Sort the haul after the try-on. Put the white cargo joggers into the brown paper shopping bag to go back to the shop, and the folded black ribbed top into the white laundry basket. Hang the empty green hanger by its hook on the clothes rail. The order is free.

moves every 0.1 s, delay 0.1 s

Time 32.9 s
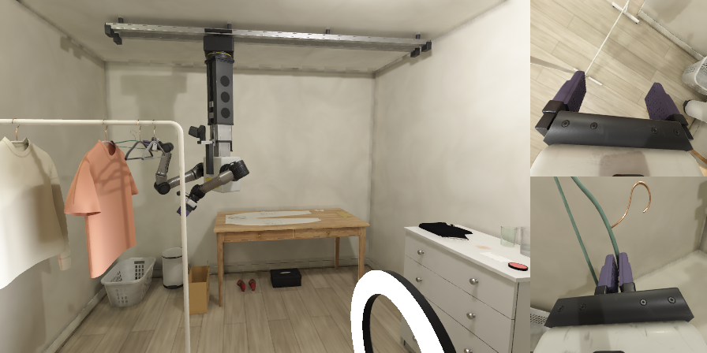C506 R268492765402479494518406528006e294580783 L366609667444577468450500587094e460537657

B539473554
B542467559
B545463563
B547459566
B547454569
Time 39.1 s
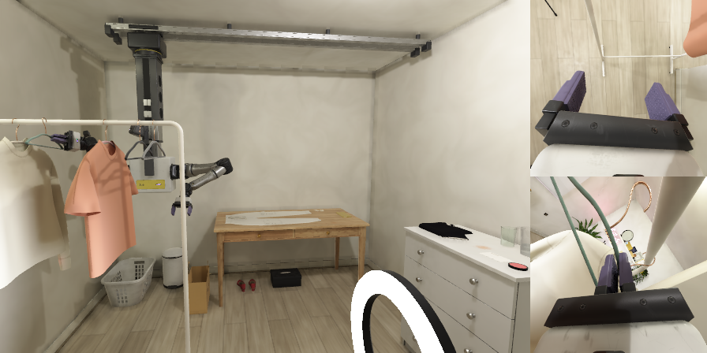C506 R240490583452479415487406530007e235560671 L365609672496577436400500506094e425537744

R498493505
R497491507
R497491507
R497492507
R497494508
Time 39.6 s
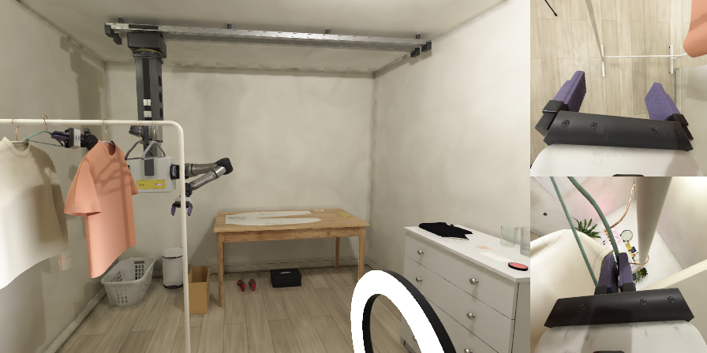C506 R238486586452479415487406530007e234559671 L365609672496577436400500506094e425537744

R497496508
R497498508
R496500507
R497501506
R498502504
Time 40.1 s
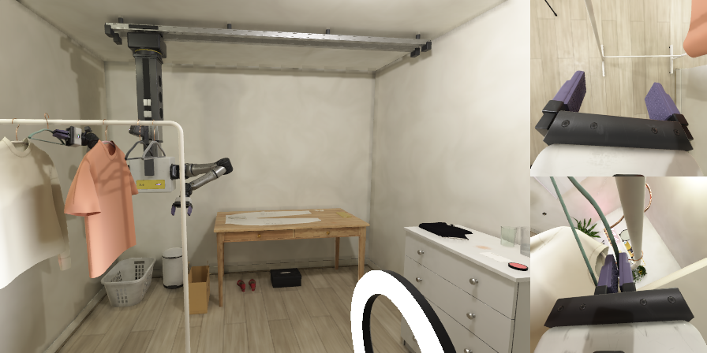C506 R237484591452479415487406530007e234560671 L365609672496577436400500506094e425537744

R498501504
R499501503
R499501502e496502500
R500500501499500500508
hold
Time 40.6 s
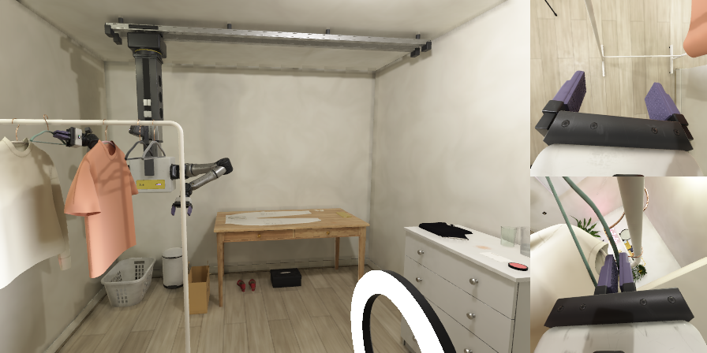C506 R236485592452479415487406530007e233562671 L365609672496577436400500506094e425537744

hold
hold
R500500500
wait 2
R500501500
R500502501
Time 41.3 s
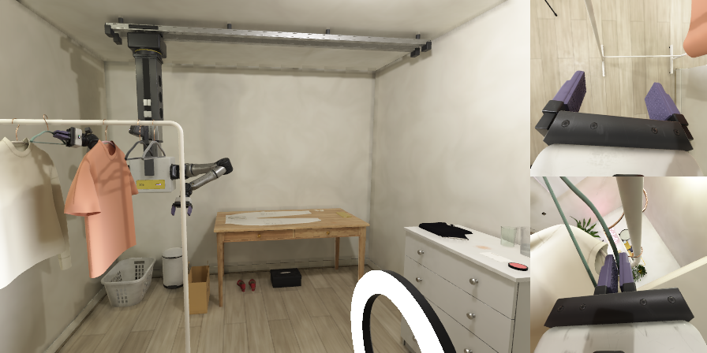C506 R236485593452478415487406531007e232562671 L365609672496577436400500506094e425537744

R499503501
R499504502
R499505503500500500508
R499506504
R498505504
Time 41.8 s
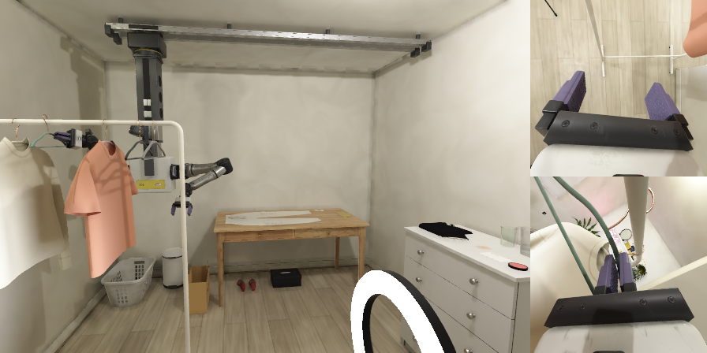C506 R236487594453479415488406531008e232564672 L365609672496577436400500506094e425537744

R498504503500500500508
R499503502
hold
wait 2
R500500500
R500502501
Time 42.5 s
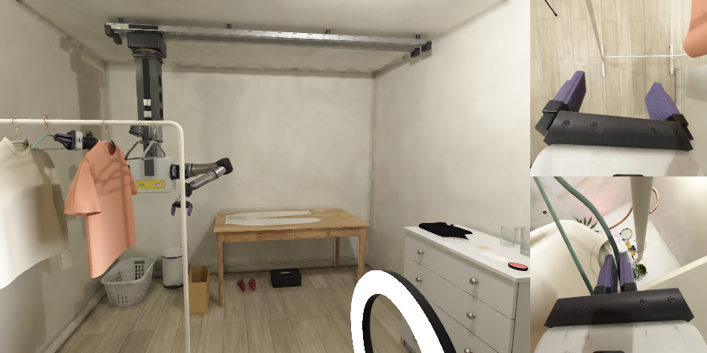C506 R235489595453479415488406530009e231567672 L365609672496577436400500506094e425537744

R499503501
R499504501
R499506501
R500507501
R500506501
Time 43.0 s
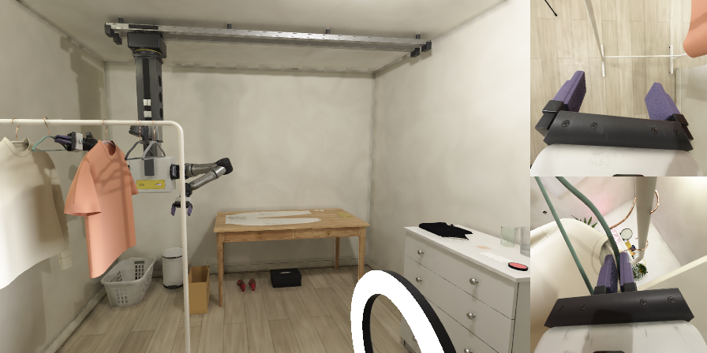C506 R235492595453479415488406531009e231569672 L365609672496577436400500506094e425537744

R500504501
R499503500
R499503500
hold
hold
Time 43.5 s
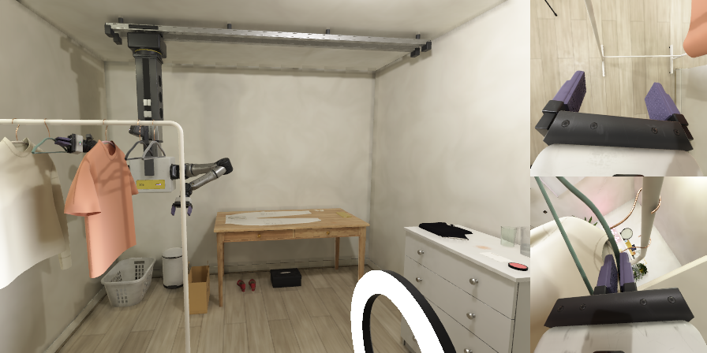C506 R235494596453479415488406530009e231571673 L365609672496577436400500506094e425537744

hold
R500500500500500500540
R500500500500500500540
R500500500500500500540
R500500500500500500540
R500500500500500500533
hold
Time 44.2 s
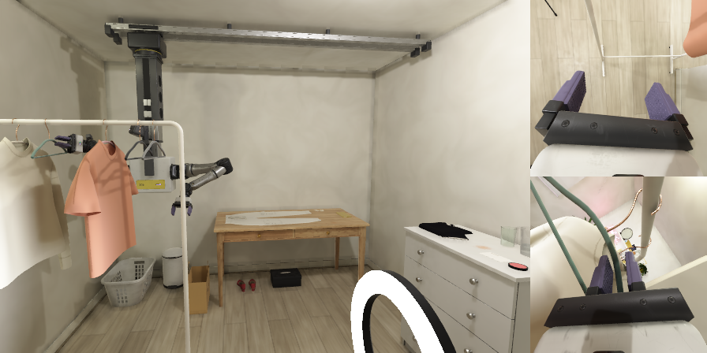C506 R235494596453479415488406531027e231571673 L365609672496577436400500506094e425537744

hold
hold
hold
hold
R501500501
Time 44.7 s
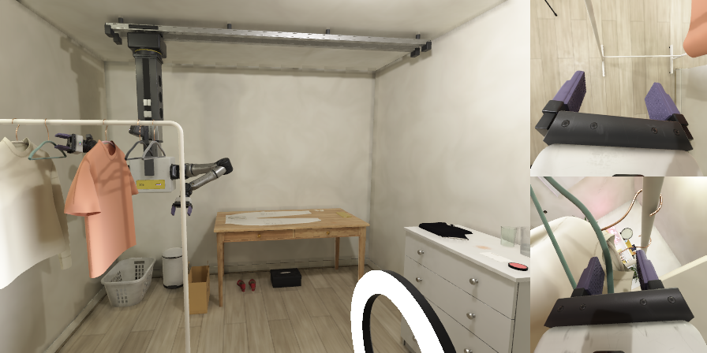C506 R235494596453479415488406531051e231571673 L365609672496577436400500506094e425537744

R502501503
R503502506
R505503509
R507503513e501507502
R509503516e502507502
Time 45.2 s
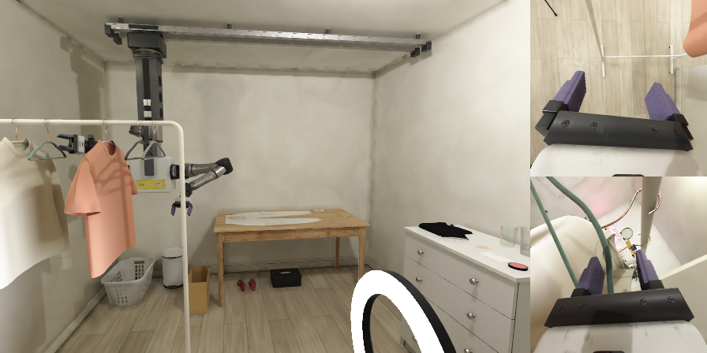C506 R236494598453479415487406530051e231573673 L365609672496577436400500506094e425537744

R509503520e504509503
R508501525e505508503
R506498531e504508503
R502497536e502506502
R499496540e502506502
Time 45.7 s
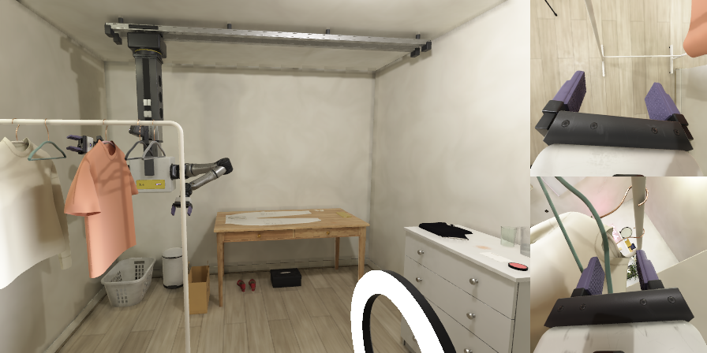C506 R240495611453479414488406531051e233578675 L365609672496577436400500506094e425537744

R495494543e501505502
R493494545e501502501
R492494545e501500500
R493495542e501497499
R494495537e502495499
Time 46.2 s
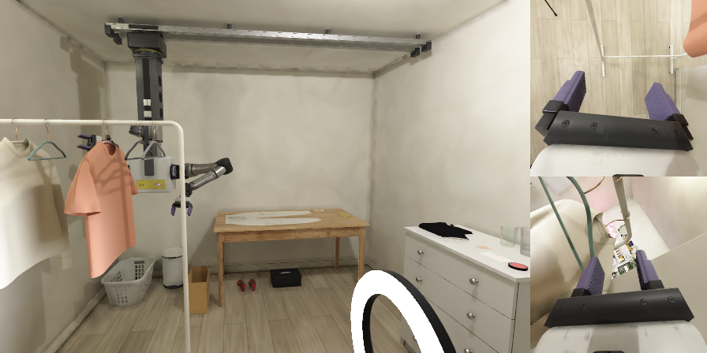C506 R238493635453479414488406530051e234580676 L365609672496577436400500506094e425537744

R495496529e503495499
R496497520e502496499
R498498511e501497499
R499499505
hold
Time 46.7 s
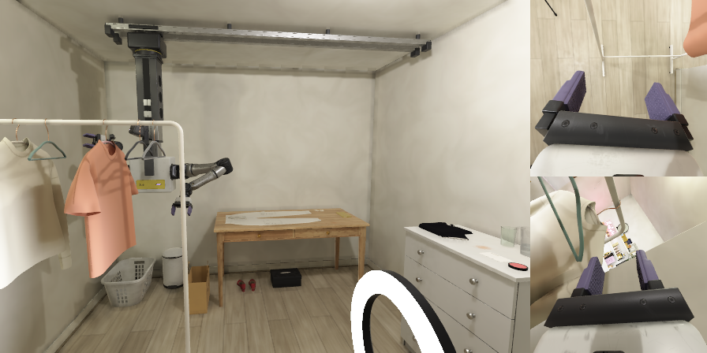C506 R235491649453479414488406530051e234578675 L365609672496577436400500506094e425537744

hold
hold
B500502498
B500506494
B499512488
B499519480
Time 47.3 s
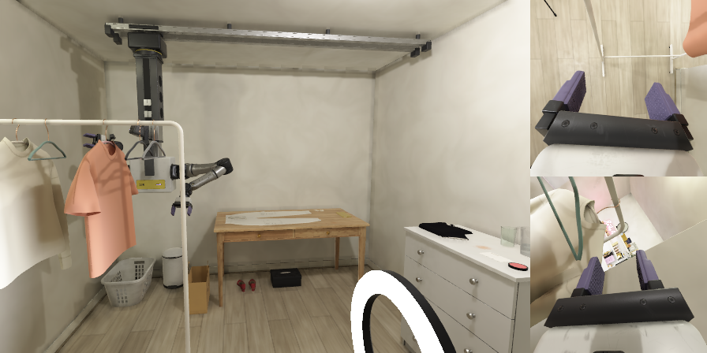C506 R235491649452479415488406531051e235578676 L365609671496577436400500507094e426537743

B500525474
B499531468
B497537462
B495543456
B494548451
